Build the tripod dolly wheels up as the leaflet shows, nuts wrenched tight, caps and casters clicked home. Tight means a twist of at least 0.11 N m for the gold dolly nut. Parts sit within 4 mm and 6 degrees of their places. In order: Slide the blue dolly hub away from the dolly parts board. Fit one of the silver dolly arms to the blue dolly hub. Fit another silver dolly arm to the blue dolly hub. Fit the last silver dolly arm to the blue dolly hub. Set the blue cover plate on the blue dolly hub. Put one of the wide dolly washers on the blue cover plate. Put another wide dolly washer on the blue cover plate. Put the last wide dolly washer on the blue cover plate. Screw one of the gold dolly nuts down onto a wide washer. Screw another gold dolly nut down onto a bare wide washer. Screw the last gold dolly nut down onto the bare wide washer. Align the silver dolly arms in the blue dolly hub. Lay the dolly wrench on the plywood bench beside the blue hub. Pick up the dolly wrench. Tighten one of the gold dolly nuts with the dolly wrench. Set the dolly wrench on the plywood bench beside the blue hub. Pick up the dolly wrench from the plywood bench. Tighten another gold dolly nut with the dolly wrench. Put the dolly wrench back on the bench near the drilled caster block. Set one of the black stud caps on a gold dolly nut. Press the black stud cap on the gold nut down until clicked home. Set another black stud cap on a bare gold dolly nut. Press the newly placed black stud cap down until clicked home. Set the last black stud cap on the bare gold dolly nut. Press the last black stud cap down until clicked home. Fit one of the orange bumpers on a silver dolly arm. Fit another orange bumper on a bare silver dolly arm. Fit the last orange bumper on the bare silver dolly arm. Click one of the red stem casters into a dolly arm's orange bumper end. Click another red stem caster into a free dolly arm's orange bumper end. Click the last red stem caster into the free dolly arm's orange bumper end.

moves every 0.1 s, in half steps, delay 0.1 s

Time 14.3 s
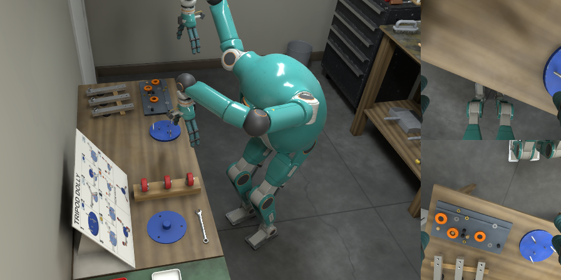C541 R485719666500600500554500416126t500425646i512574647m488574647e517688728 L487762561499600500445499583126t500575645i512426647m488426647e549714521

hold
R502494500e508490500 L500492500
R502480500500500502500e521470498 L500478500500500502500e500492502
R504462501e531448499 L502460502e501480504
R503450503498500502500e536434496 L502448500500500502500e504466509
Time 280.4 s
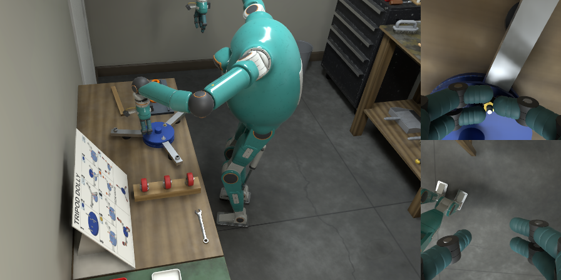C541 R501743756500600500466500594039t500471645i512528646m488528646e555694806 L443785589500600500474500597003t500511629i512494629m488488631e502715546

L500500504500614500500t500493496m500508497e497494501
L502500505502614501500m500508496
L503500503502614501500t500493496m500509496
L503500503502614501500i500501500
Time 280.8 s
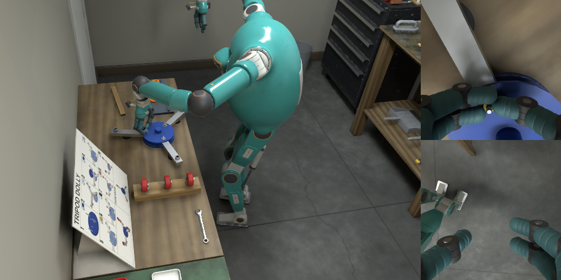C541 R501743756500600500466500594039t500471645i512528646m488528646e555694806 L443785590500600500555500584000t500510630i512497628m488488631e501714546

L504500502500608500500
L502500501500568500500
hold
hold
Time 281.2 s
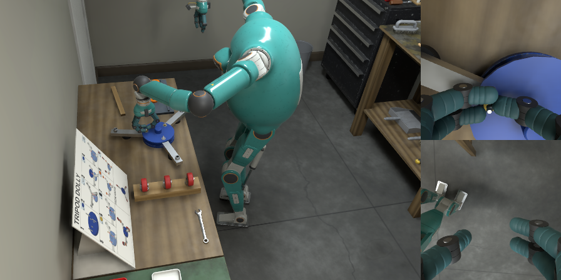C541 R501743756500600500466500594039t500471645i512528646m488528646e555694806 L444785590500600500593500536000t500510630i512498628m488488631e502714546

hold
L497500501502498501500t500496498m500505498
L496500500502488501500t500500499m500501500
L494502499500450500500t500502500i500498500m500498500
L495502498498408499500t500503500i500497500m500496500
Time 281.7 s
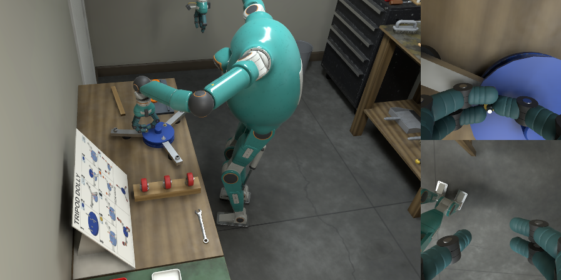C541 R501743756500600500466500594039t500471645i512528646m488528646e555694806 L444785590500600501592500539000t500511630i512498628m488489631e502714546

L495502496498390499500t500503500i500496500m500495500
L495500496500386500500i500496501m500498500
L498500495500386500500i500494502m500501500e500494500
L500500496498384499500i500494502
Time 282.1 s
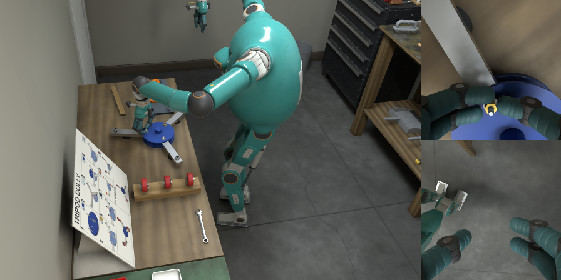C541 R500743756500600500466500594039t500471645i512528646m488528646e555694806 L443785590500600500542500591008t500514630i512494628m488485631e502715546

L500500496498384499500i500495502
L502502495498388499500
L503500493498386499500t500499500i500498501
L502500495500394500500m500501499
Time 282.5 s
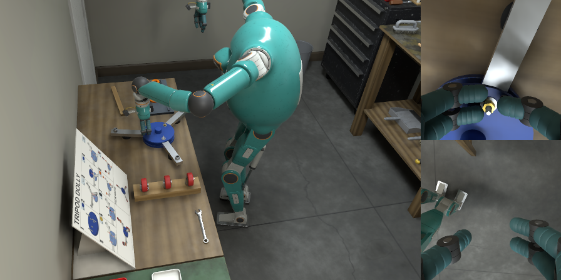C541 R501743756500600500466500594039t500471645i512528646m488528646e555694806 L443785588500600499459500591010t500514630i512489630m488486631e502715546

L501500498500432500500
hold
L499500502500496500500
hold
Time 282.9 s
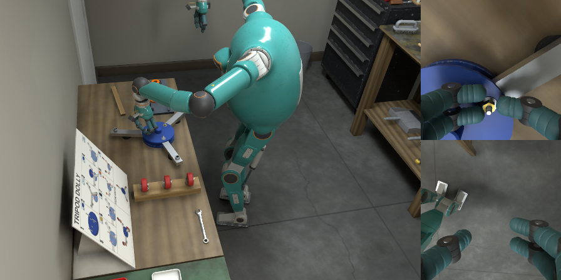C541 R501743756500600500466500594039t500471645i512528646m488528646e555694806 L443785588500600500420500560009t500514630i512488630m488487631e502715546

hold
L502500501t500496499i500504500
L502500501500502500500t500495499i500505500
L503500499500504500500t500495500
L500500500500512500500t500496500i500505500
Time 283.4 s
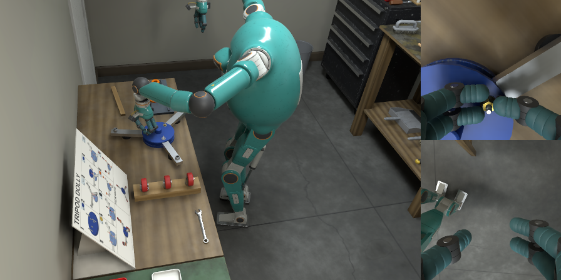C541 R501743756500600500466500594039t500471645i512528646m488528646e555694806 L443785588500600500420500560004t500510629i512491630m488487630e503715546

L499500502501550498500t500500499i500501500
L499502502500590500500t500498497i500502498m500503498
L500502504502610501500t500495495i500503497m500505497
L500500504502614501500t500493495i500504497m500506497
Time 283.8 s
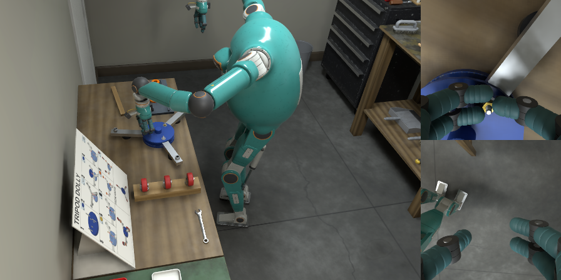C541 R500743756500600500466500594039t500471645i512528646m488528646e555694806 L443785588500600500455500589003t500510629i512494629m488487630e502715546

L502500505500614500500e497494503
L502500505500614500500t500493496
L503498503502614501500m500507497
L503500503502614501500t500493496i500501500
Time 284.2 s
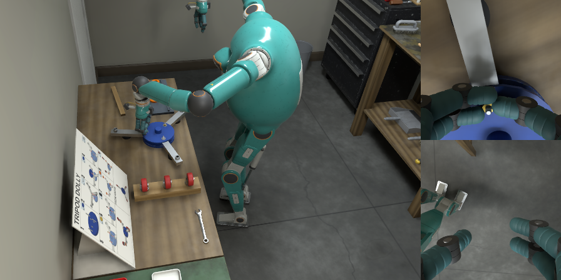C541 R501743756500600500466500594039t500471645i512528646m488528646e555694806 L443785590500600500537500593000t500510629i512497627m488487630e501715546

L504500502502614501500m500508497
L504500502500606500500i500501500
L502500501500566500500t500492495
L500500500500524500500i500501500
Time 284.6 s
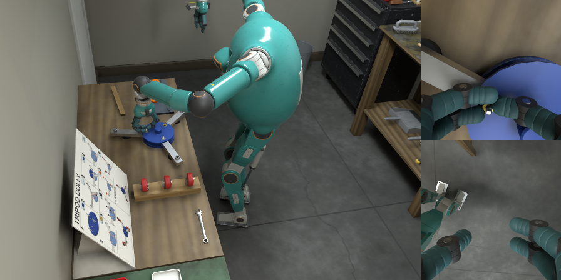C541 R501743756500600500466500594039t500471645i512528646m488528646e555694806 L444785591500600499592500540000t500510630i512498627m488487631e502715546

L498500499
hold
Lt500494496m500506497
L496500498502496501500t500498499m500502499
L495500498502488501500t500501500i500499500m500499500
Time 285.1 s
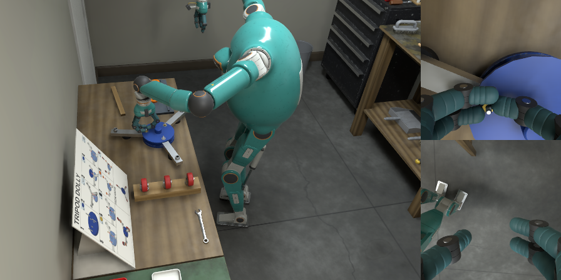C541 R501743756500600500466500594039t500471645i512528646m488528646e555694806 L444785591500600500593500536000t500510630i512498628m488487631e502715546

L493500497500450500500t500502500i500497500m500497500
L493502497498408499500t500503499i500496500m500495500
L495502498498390499500m500498500
L495500496500386500500t500502500m500502500e500494500
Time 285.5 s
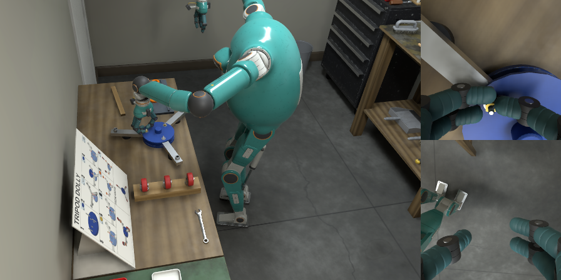C541 R501743756500600500466500594039t500471645i512528646m488528646e555694806 L443785590500600500567500574006t500512630i512496627m488484631e502715546

L498498495500386500500i500495501
L499498493498384499500t500501500i500494502
L501502494498386499500i500494502
L502502496498386499500i500496502
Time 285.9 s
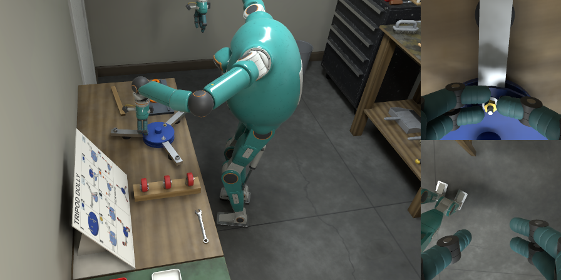C541 R501743756500600500466500594039t500471645i512528646m488528646e555694806 L443785589500600500490500599008t500514630i512491629m488487631e502714546

L502500495500386500500
L502500495500394500500
L503500499500432500500
L502500501
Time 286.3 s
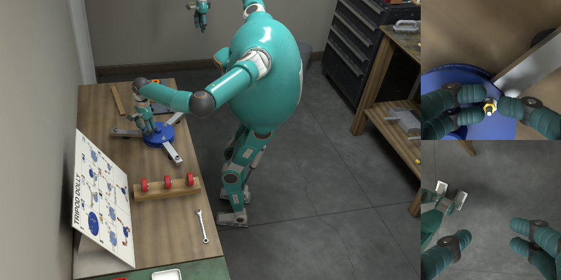C541 R501743756500600500466500594039t500471645i512528646m488528646e555694806 L443785588500600500422500563010t500514629i512488630m488487631e503715546

L500500500500496500500
hold
Lt500495500i500504500m500504500
Lm500505500
L502500501501502498500t500495500i500505500m500501500
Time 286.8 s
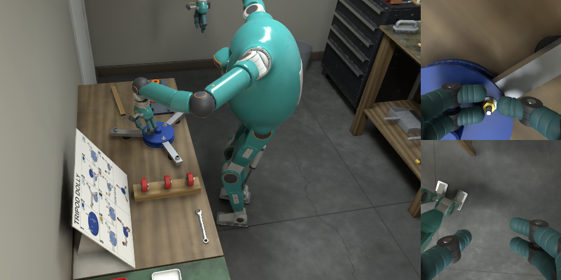C541 R501743756500600500466500594039t500471645i512528646m488528646e555694806 L443785588500600500419500559009t500513629i512488630m488487631e503715545

L502500501500504500500t500496500i500505500m500499499
L501500503500514500500t500500499i500502500m500502499
L499500502500550500500t500498498i500501499m500505498
L498502504500590500500t500496496i500502498m500507497
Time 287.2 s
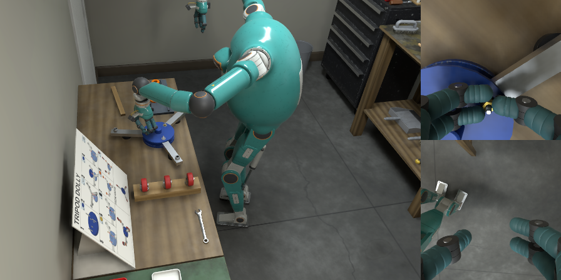C541 R500743756500600500466500594039t500471645i512528646m488528646e555694806 L443785588500600500422500563002t500510630i512494630m488487631e503715545

L498500505500610500500t500492494i500503497m500508496
L499500506500614500500t500493495m500507497e497494503
L499500506502614501500
L500500504502614501500t500493495m500508496
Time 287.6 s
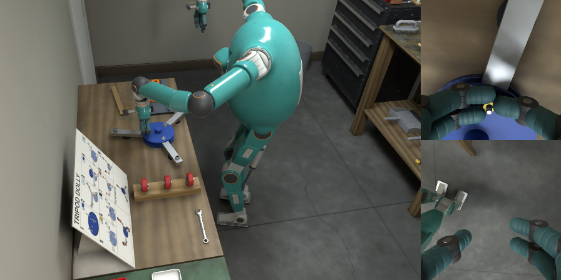C541 R500743756500600500466500594039t500471645i512528646m488528646e555694806 L443785589500600499485501599002t500510630i512496628m488488631e502715546

L502500505502614501500t500492495i500501500m500509496
L503500503502614501500
L503500503502614501500
L504502502500606500500
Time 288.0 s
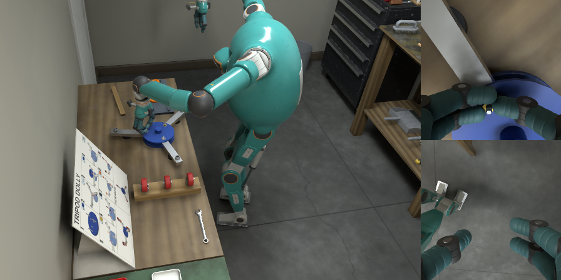C541 R501743756500600500466500594039t500471645i512528646m488528646e555694806 L443785590500600500564500577001t500510630i512497627m488488631e502715546

L502502501500566500500
L500500500500524500500
hold
Lt500493496
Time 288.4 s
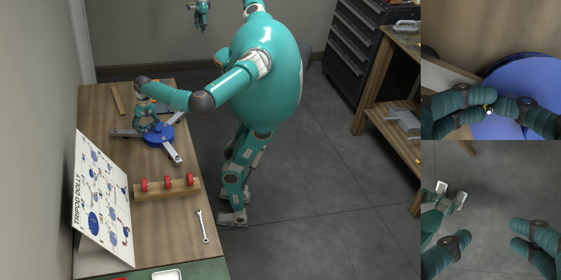C541 R501743756500600500466500594039t500471645i512528646m488528646e555694806 L444785590500600499593500537000t500510630i512497627m488488631e502715546

Lt500496498i500499501m500506498
L496502500502498501500t500499499m500502499
L496502500503490499500t500501500i500499500m500499500
L494502499501450498500t500502500i500498500m500497500
L495500498498410499500t500503499i500497499m500495500
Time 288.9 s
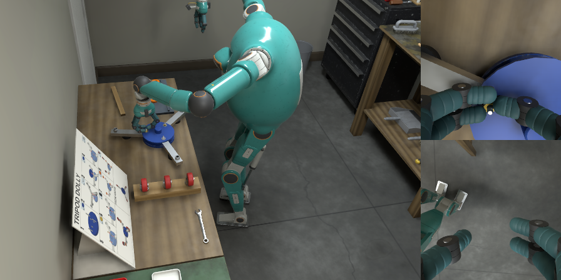C541 R501743756500600500466500594039t500471645i512528646m488528646e555694806 L444785590500600500592500539002t500511630i512497628m488489631e502715546

L495500496498392499500t500503500i500497500m500497500e500494500
L498500495500388500500t500502500i500495501m500501500
L498500495500386500500i500495502
L500502496498384499500i500495502m500502499
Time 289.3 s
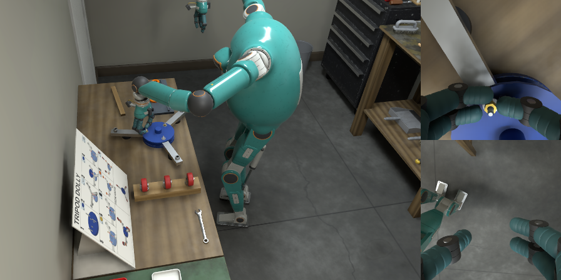C541 R501743756500600500466500594039t500471645i512528646m488528646e555694806 L443785590500600500542500591008t500514630i512493628m488485631e502714546

L501502494498386499500i500496502
L501500494498386499500
L502500495500386500500
L502500496500394500500
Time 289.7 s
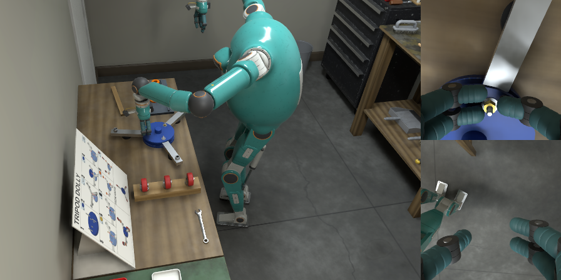C541 R501743756500600500466500594039t500471645i512528646m488528646e555694806 L443785588500600500459500591010t500514630i512488630m488487631e502715546

L501500498500432500500
hold
hold
Lm500501500
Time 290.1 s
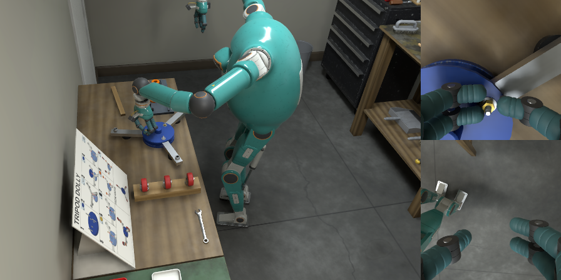C541 R501743756500600500466500594039t500471645i512528646m488528646e555694806 L443785588499600500420499560010t500514630i512488630m488487631e503715545

L502500501t500495500i500504501
Lt500494500m500501500
L503500499499502497500i500505500m500499500
L503500499499504497500t500496500i500506500m500499500
L502502501500512500500t500500498i500501499m500501499
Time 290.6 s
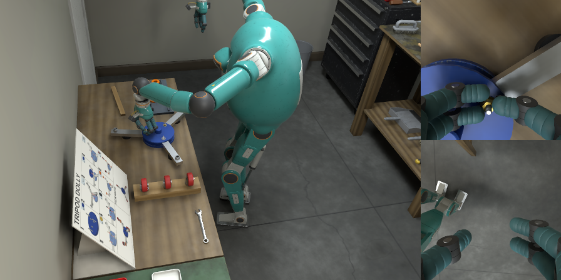C541 R501743756500600500466500594039t500471645i512528646m488528646e555694806 L443785588500600500420500560004t500510630i512491631m488487631e503715546

L501502503500550500500t500497497i500501498m500504498
L501502503500590500500t500495495i500502497m500506497
L500500504500610500500t500493495i500504497m500506497e497494503
L500500504502616501500
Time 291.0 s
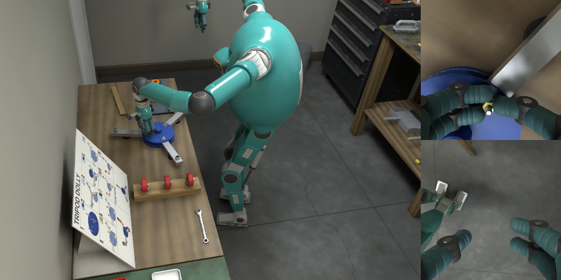C541 R500743756500600500466500594039t500471645i512528646m488528646e555694806 L443785588500600500446500584003t500510630i512494629m488487630e502715546

L502498505502616501500t500492495m500507497
L502500505502614501500
L503500503500612500500i500501500
L503500503500612500500m500508497
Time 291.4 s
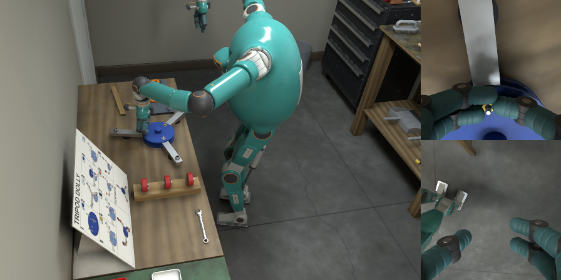C541 R501743756500600500466500594039t500471645i512528646m488528646e555694806 L443785590500600500527500596000t500510630i512497627m488487630e502715546

L503500503502614501500
L504500502502606501500i500501500
L502500501502568501500
L500500500500524500500t500493496i500500501
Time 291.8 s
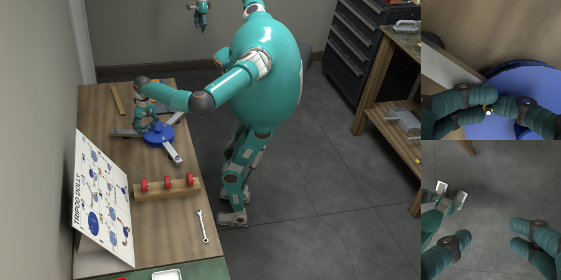C541 R501743756500600500466500594039t500471645i512528646m488528646e555694806 L444785590500600500589500546000t500510630i512498627m488487631e502715546

L498500499500504500500t500494496i500499501m500507497
Lt500495497m500506498
Li500498501
Lt500496497i500499500m500504498
L497500501500498500500t500499499i500501500m500501499
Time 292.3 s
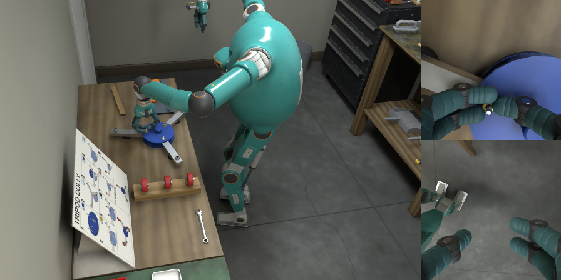C541 R501743756500600500466500594039t500471645i512528646m488528646e555694806 L444785590500600500593500536000t500510630i512497628m488488631e502715546

L496500500500488500500t500501500i500500499m500499500
L494500499500450500500t500502500i500498500m500497500
L493500497500410500500t500503500i500496500m500496500e497496501
L495500496501390498500t500503500m500498500e497494501
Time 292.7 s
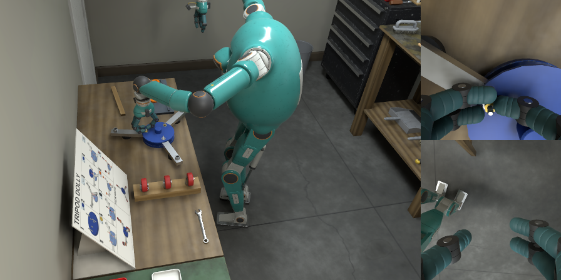C541 R501743756500600500466500594039t500471645i512528646m488528646e555694806 L443785590500600500581500558003t500511630i512496628m488486631e502715546

L498500495501386498500m500502500
L498500495498386499500i500495501
L498502495498384499500i500495502m500502500
L500502496498384499500i500495502
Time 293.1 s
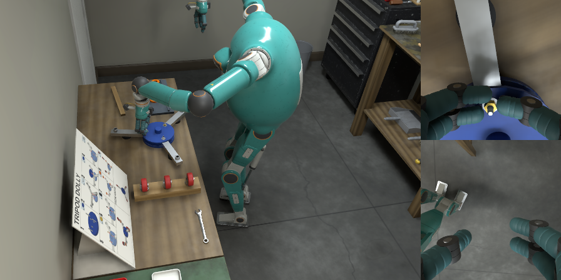C541 R501743756500600500466500594039t500471645i512528646m488528646e555694806 L443785589500600500511500599008t500514630i512492629m488487631e502714546

L502500495498384499500t500500499
L502500495500386500500
L504500495500394500500
L503500497500432500500i500499500
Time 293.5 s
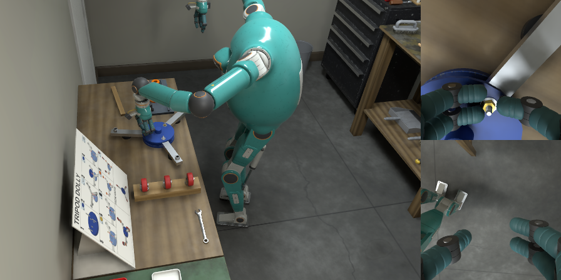C541 R501743756500600500466500594039t500471645i512528646m488528646e555694806 L443785588500600500433500574009t500514629i512488630m488487631e502715546

L500500500498474499500
hold
hold
L503500499502502501500t500496500i500504500m500504500
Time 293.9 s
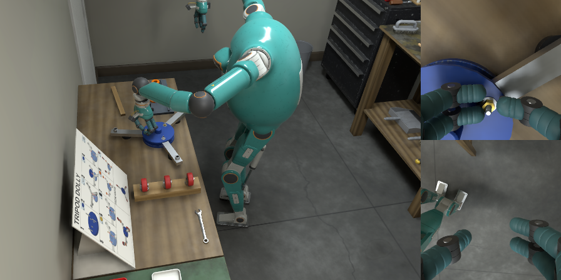C541 R501743756500600500466500594039t500471645i512528646m488528646e555694806 L443785588500600499419500559010t500514629i512487630m488487631e502715546

L503500499502504501500t500495500i500505500m500505500
L503500499500504500500m500505500
L500500500501512498500t500501500i500505500m500500499
L499502502501550498500t500500499i500499500m500502499
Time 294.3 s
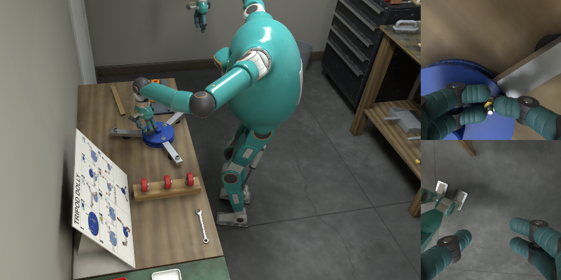C541 R501743756500600500466500594039t500471645i512528646m488528646e555694806 L443785588500600500421500561004t500511630i512492630m488489632e503715545

L498502504500590500500t500497498i500501499m500504498
L498500505501610503500t500493496i500503497m500506497e497494503
L498500505502614501500t500491495i500505497m500507496
L499500506502614501500t500492495
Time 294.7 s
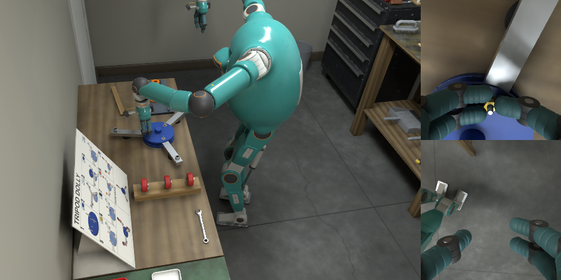C541 R501743756500600500466500594039t500471645i512528646m488528646e555694806 L443785589500600500475500597003t500512630i512494629m488489631e502715546

L502500505502614501500t500492495m500509496
L503500503500614500500i500502500
L503500503500614500500t500492495
L503500503502614501500
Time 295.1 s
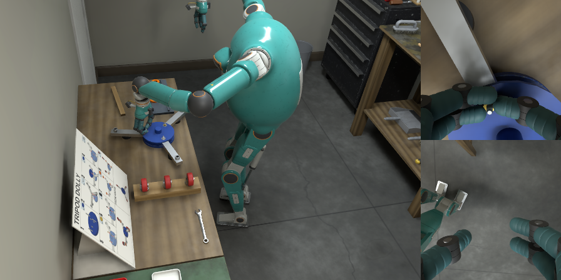C541 R501743756500600500466500594039t500471645i512528646m488528646e555694806 L443785590501600500555500583001t500511630i512497628m488488632e502715546

L504500502502608501500
L502500501502566501500
L500500500500526500500
L500500500500504500500
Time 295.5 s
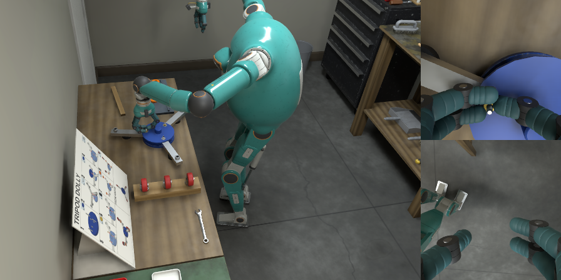C541 R501743756500600500466500594039t500471645i512528646m488528646e555694806 L444785590500600500593500536000t500511630i512498628m488488632e502715546

hold
Lt500494496m500508496
L497500501500498500500t500498499m500503499
L497500501502488501500t500501500i500499500m500499500
L496500500500450500500t500502500i500498500m500498500
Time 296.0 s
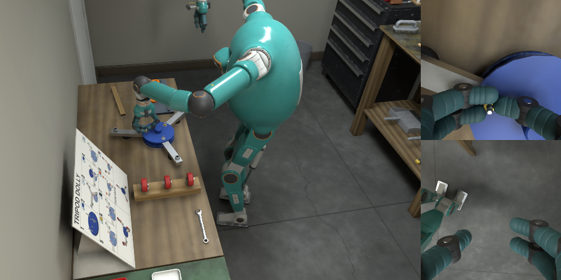C541 R501743756500600500466500594039t500471645i512528646m488528646e555694806 L444785590500600500593500536000t500511630i512498628m488488632e502715546

L495500498500410500500t500504500i500496500m500496500
L495500498500390500500i500492501m500497500e497494501
L498500495498384499500t500502499i500492502m500500499
L498500495498384499500t500500499
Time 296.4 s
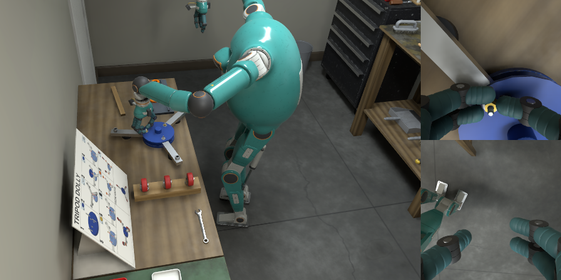C541 R500743756500600500466500594039t500471645i512528646m488528646e555694806 L443785590500600500560500580007t500514630i512494628m488486632e502715546

L498500495498386499500i500496502
L501502494498386499500
L502502495500386500500
L502500495500386500500
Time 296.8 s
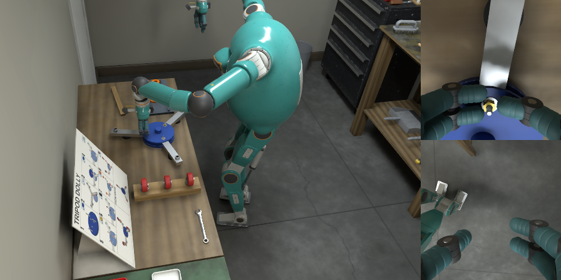C541 R501743756500600500466500594039t500471645i512528646m488528646e555694806 L443785589500600500479500598010t500514629i512488630m488487631e502715546

L503500497498394499500
L503500499498432499500
L500500500500474500500
L500500500
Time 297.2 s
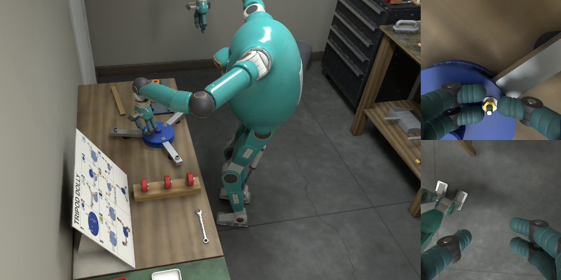C541 R501743756500600500466500594039t500471645i512528646m488528646e555694806 L443786588500600500421500561010t500514629i512488630m488487631e502715546

hold
L501498498t500503500i500496500m500497499
L501484498
L501468503m500498500
